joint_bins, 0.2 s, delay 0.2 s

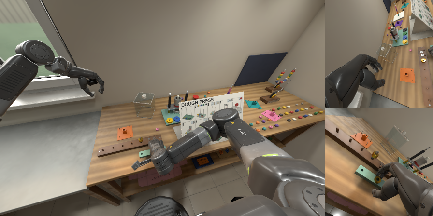R joints 67 27 -110 121 12 -88 108, 365 -46 28, 12 1 -99, 99 2 12, 43, tips 14 19 125, 23 76 125, 6 76 125, -10 40 66, -21 39 59. L joints 86 35 -60 70 91 -80 -22, 587 177 332, 0 0 -100, -58 82 0, 27, tips 15 -26 125, 24 -68 125, 6 -68 125, -10 -40 66, -21 -39 59. Torso joints 356. Base. Head -15 42. Camera 77 -21 635, 71 -19 -68, -26 -97 0

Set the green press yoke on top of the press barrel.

131 129 134 125 143 134 121 109 128 128 128 128 128 128 128 128 128 128 128 128 128 128 128 128 128 128 128 128 128 128 72 128 128 128 128 128 128 128 128 128 128 128 128 128 128 128 128 128 128 128 128 128
